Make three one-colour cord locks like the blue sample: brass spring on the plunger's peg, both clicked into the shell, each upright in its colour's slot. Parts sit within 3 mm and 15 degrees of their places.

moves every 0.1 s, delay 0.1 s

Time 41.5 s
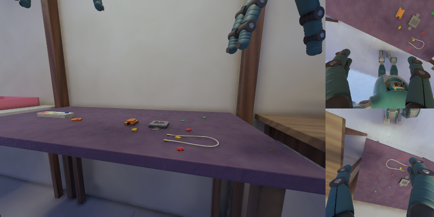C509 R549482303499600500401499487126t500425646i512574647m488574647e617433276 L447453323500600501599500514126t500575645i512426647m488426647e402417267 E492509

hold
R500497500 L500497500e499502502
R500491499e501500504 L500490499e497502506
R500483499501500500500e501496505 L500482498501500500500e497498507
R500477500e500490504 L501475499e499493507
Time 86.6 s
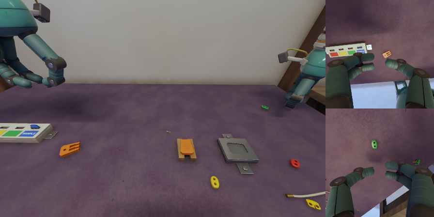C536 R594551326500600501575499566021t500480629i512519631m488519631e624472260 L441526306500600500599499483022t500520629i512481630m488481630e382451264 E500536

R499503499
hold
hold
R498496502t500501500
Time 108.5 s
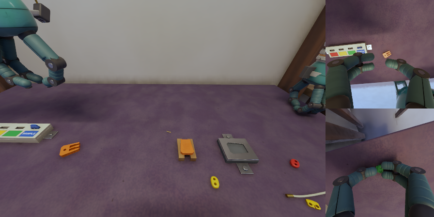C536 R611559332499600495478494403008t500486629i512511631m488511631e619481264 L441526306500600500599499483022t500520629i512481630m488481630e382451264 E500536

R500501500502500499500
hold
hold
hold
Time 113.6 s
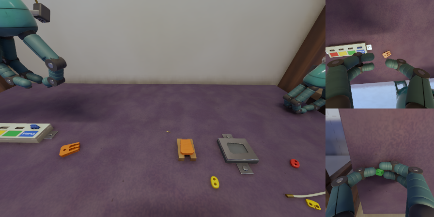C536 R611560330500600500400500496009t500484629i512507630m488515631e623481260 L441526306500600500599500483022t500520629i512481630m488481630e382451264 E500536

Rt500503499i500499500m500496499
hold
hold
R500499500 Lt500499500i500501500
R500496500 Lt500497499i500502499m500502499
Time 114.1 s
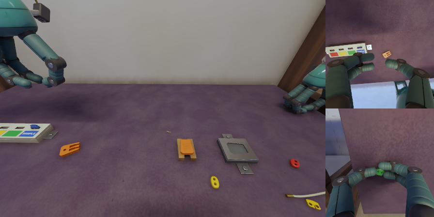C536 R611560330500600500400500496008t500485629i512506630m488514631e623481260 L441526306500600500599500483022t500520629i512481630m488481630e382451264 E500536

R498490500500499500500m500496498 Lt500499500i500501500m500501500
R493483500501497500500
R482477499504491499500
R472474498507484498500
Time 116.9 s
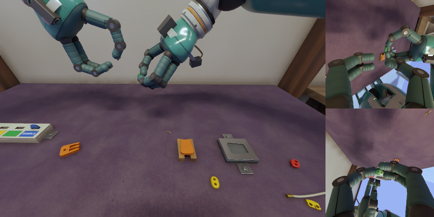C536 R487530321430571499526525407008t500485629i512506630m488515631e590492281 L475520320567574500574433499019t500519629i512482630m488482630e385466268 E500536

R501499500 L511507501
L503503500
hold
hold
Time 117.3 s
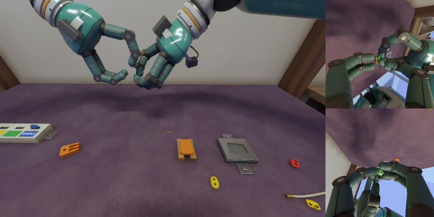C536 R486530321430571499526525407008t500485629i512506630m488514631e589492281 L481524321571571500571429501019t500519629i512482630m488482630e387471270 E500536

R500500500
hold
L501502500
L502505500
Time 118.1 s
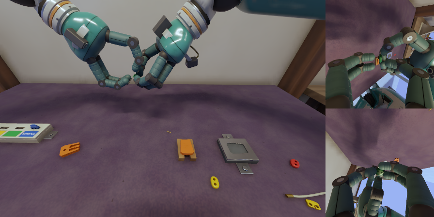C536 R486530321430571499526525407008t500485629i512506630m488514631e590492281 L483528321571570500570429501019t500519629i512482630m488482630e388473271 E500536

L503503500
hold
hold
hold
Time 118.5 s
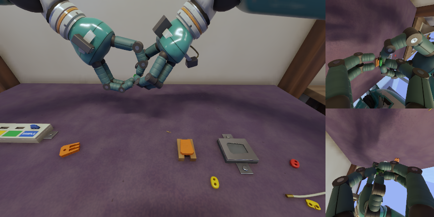C536 R486530321430571499526525407008t500485629i512506630m488514631e590492281 L485529321571570500570429501019t500519629i512482630m488482630e389474272 E500536

Lt500496500i500505500m500504500
hold
Lm500504500
Lt500497500i500505500m500504500
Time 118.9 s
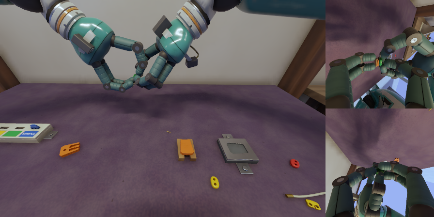C536 R486530321430571499526525407008t500485629i512506630m488514631e590492281 L485529321571570500570429501014t500516629i512485630m488485630e389474272 E500536

Lt500497500i500505500m500504500
Lt500497500i500505500m500504500
Lt500496500i500505500m500504500
Lt500496500i500505500m500504500
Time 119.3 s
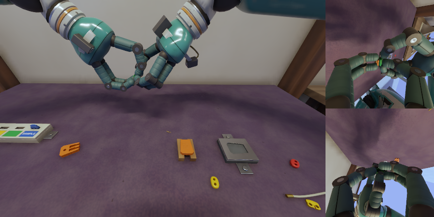C536 R486530321430571499526525407008t500485629i512506630m488514631e590492281 L485529321571570500570429501006t500513629i512490630m488489630e389474272 E500536

Lt500501500i500501500m500504500
Li500499500m500504501
Lt500498499i500502499m500500499
Lt500495498i500503499m500501499
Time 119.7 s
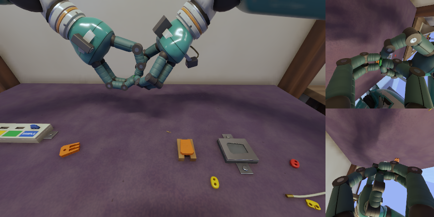C536 R486530321430571499526525407008t500485629i512506630m488515631e590492281 L485529321571570500570429501004t500513630i512492631m488492631e389474272 E500536

Lt500494497i500504498m500501498
hold
Lt500496498i500504498m500502499
hold
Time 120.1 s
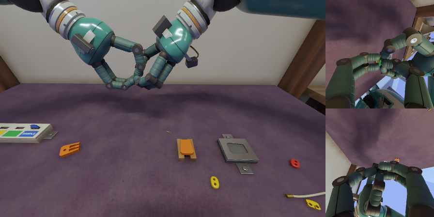C536 R486530321430571499526525407008t500485629i512506630m488515631e590492281 L485529321571570500570429501001t500511629i512492631m488492630e389474272 E500536

hold
B500501500
B500504500
B499508500
B498513500
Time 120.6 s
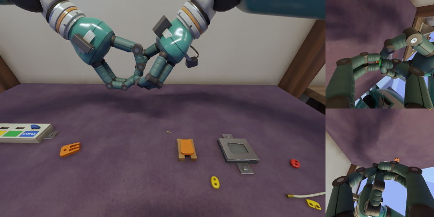C536 R486530321429571499526525407008t500485629i512506630m488515631e589492281 L485529321571570500570429501001t500511629i512493631m488492630e389474272 E500536

B498518500
B498522500
B498525500
B497528500
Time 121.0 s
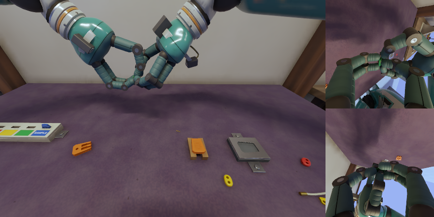C536 R485531321429571500525525407008t500485629i512506630m488515631e588493281 L484530321571570499570429500001t500511629i512493631m488492630e388474273 E500536

B497531501
B497534501
B497536500
B496537500
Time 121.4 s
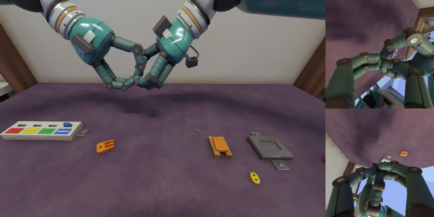C536 R485526322429571500525525406008t500485629i512506630m488515631e588488281 L484525322571570499570429500001t500511629i512493631m488492630e388470274 E500536

B496538500
Ri500499500m500495498 B496538500
B497537500
B497537501
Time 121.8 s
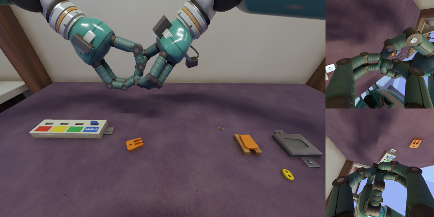C536 R484528318430571500525525406008t500485629i512505630m488515631e587490277 L483527318571570499570429500001t500511629i512493631m488492630e387471270 E500536

B497536501
B496533500
B496531500
B497528500
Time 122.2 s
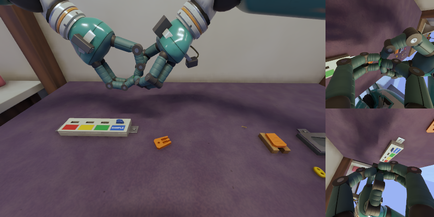C536 R480528322430571500526525407008t500485629i512505630m488515631e583490281 L479528322571570500570429500001t500511629i512493631m488492630e383472273 E500536

B498525500
B498522500
B499517500
B499513500
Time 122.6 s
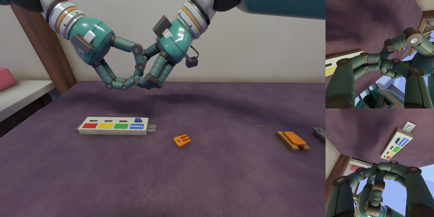C536 R484532323430571500525525406008t500485629i512505630m488515631e587494281 L482532322571570499570429500001t500511629i512493631m488492630e387476274 E500536

Rt500502500m500494497 B499509500
hold
Lt500497499i500505497m500503498
hold
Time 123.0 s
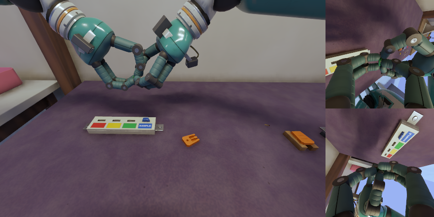C536 R487531321430571500525525407008t500485630i512505630m488515631e591493281 L486530321571570499570429500001t500511629i512492631m488492630e390475273 E500536

hold
hold
Rm500495497
R500500500t500501500m500498499 L500500500
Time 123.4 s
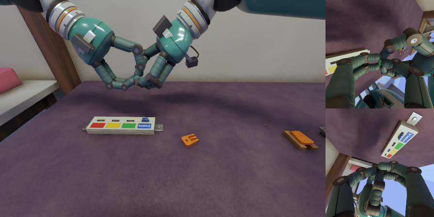C536 R488532316430571499527525407008t500485630i512505630m488515631e592494277 L487532316571570501570429501001t500511630i512493631m488493630e392476266 E500536

Rt500499500m500501500
Rt500498500i500502500m500502500
Rt500496500i500504500m500503500
Rt500495500i500505500m500505500
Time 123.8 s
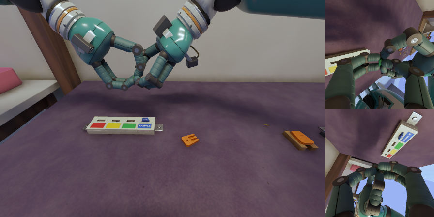C536 R489532316430571499527525407009t500484630i512505630m488515631e592494277 L487532316571570500570429501001t500511630i512493631m488492630e392476266 E500536

Rt500493500i500512500m500507500
Rt500494500i500511501
Rt500497500m500502500
Rt500502500m500498500
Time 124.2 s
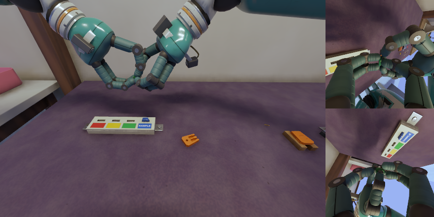C536 R489532316430571499527525407023t500478630i512514630m488521631e592494277 L487532316571570500570429501001t500511630i512493631m488493630e392476266 E500536

Rm500497499
Ri500501500
hold
R503498499 L497497500501501500500
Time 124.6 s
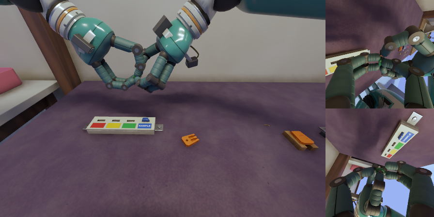C536 R489532316430571499527525407022t500480629i512518631m488519630e592494277 L487532316571570500570429501001t500511630i512493631m488493630e392476266 E500536

R508495498 L492493500502503500500
R517493496500501498500 L488491499506511500500
R525493493499501497500 L487492498513521501500
R535495488499501496500 L489496497517528503500
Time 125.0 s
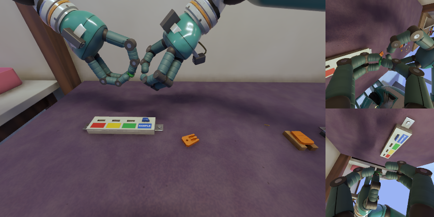C536 R494530315431572500526525407022t500480629i512519631m488519630e596493276 L483529316571571497570429488001t500511630i512493631m488493630e391475265 E500536

R544497483498502494500 L492500497519530505500
R549498480498503493500 L496504496519531507500
R550500478498502493500 L498506496520530510500
R548503478498502492500 L499509495520529512500
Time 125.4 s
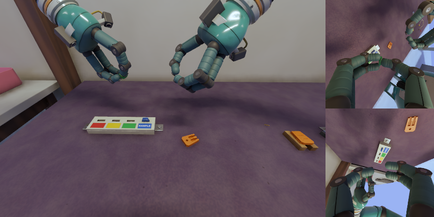C536 R513529308437578500525521405022t500480629i512519631m488519630e610488269 L480529314560579488559446441001t500511630i512493631m488493630e393476267 E500536

R548503478498502492500 L500511495520529514500e513488511
R548504478498502492500 L501514495519527516500
R548505478498503492500 L502515495520525518500
R547506477498503492500 L502519494520524520500
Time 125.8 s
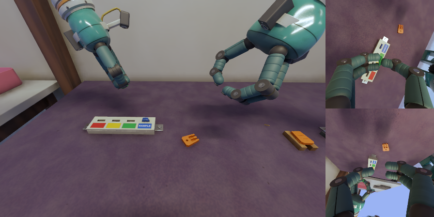C536 R534530298447585501524515404022t500480629i512519631m488519630e625481258 L480535312536593493536479409001t500511630i512493631m488493630e399472272 E500536

R547506477498502492500 L503522494520523521500
R547506478498502492500 L503526495517519520500
R547507478498503492500 L503529496514514517500
R547508477499503491500 L502526497510509512500
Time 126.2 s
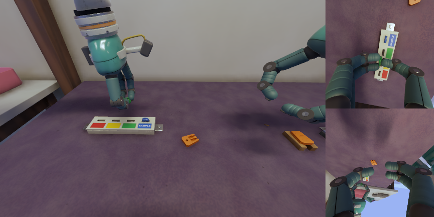C536 R555533289457590501521510403022t500480629i512519631m488519630e636472243 L480545310507599512507511401001t500511630i512493631m488493630e407470277 E500536

R547508477499502491500 L501519498505504506500
R547508477499502491500 L499510499
R547509477499502492500 L499504500
R547509476499502492500
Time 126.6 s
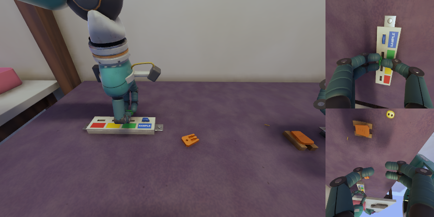C536 R576537279469595501518507402022t500480629i512519631m488519630e642460228 L480552310500598518499518402001t500511630i512493631m488493630e412473279 E500536

R547510476498503491500 Lm500502499
R546511477499503491500
R545511477499502491500
R546511476499502491500
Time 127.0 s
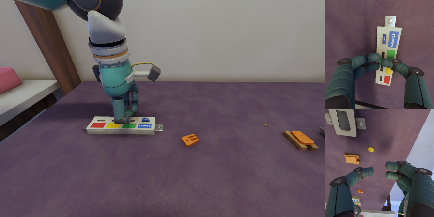C536 R596541269481598501515504401022t500480629i512519631m488519630e642447216 L480552310500598518500518402001t500511630i512493631m488493630e412473279 E500536

R546512477499502491500
R546513478500502492500
R544515478500502492500
R536515481499502493500
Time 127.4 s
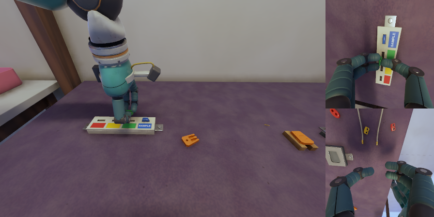C536 R616547259493600500513501401022t500480629i512519631m488519630e639437209 L480552310500598518500518402001t500511630i512493631m488493630e412473279 E500536

R525514486499502495500
R515509492500501497500
hold
R501501500500500499500
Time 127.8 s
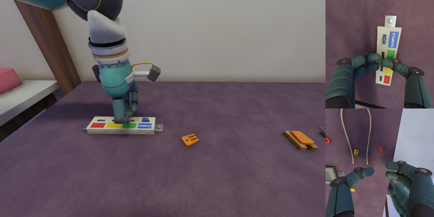C536 R626551254500600500511500401022t500480629i512519631m488519630e638435208 L480552310500598518500518402001t500511630i512493631m488493630e412473279 E500536

hold
R499500500
hold
L500502500
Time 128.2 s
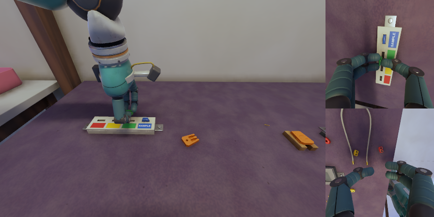C536 R626551254500600500511500401022t500480629i512519631m488519630e638435209 L480552310500598518500518402001t500511630i512493631m488493630e412473279 E500536

L500504499
L500506499
L500506499500501500500
L500506499
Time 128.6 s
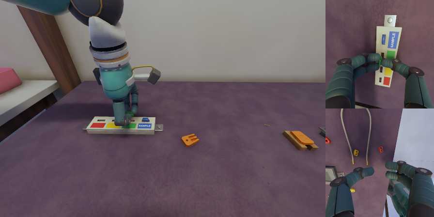C536 R626551254500600500511500401022t500480629i512519631m488519630e638435209 L480554310500598518500518402001t500511630i512493631m488493630e412474279 E500536

L500505499
L500505500
L500505500
L500506500
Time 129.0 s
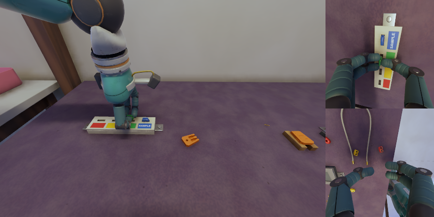C536 R626551254500600500511500401022t500480629i512519631m488519630e638435209 L480556309500598518499518402001t500511630i512493631m488493630e413475279 E500536

L500506500
L500500500
hold
hold
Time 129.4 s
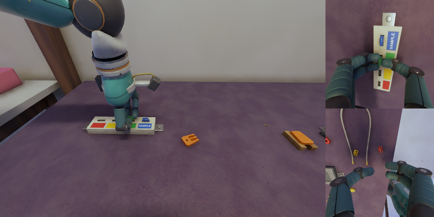C536 R626551254500600500511500401022t500480629i512519631m488519630e638435209 L480557309500598518499518402001t500511629i512493630m488492630e413476279 E500536

hold
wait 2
Li500504498m500502500
Lt500499499i500502499m500501500
Lt500501500i500499500m500499500
